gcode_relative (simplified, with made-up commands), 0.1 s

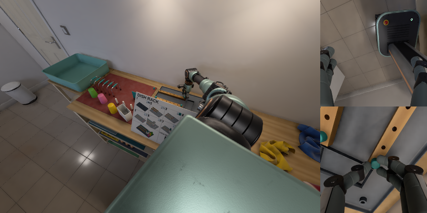R 358 -715 912, 0 0 -100, 73 -69 0, 8, tips 0 -13 145, 12 13 147, -12 12 147. L 145 258 868, -5 -4 -100, -16 -99 4, 126, tips 0 75 145, 12 -74 147, -12 -74 147. Base. Head -50 51. Camera 100 -61 1602, 40 -48 -78, -77 -64 0

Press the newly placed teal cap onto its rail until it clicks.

T1 G91 G1 X0.0 Y0.0 Z0.0 A0.0 B0.0 C0.0 S11.5
T1 M100 (thumb) 0.0 -2.1 0.2
T1 M100 (index) 0.0 1.2 0.3
T1 M100 (middle) 0.0 1.0 0.0
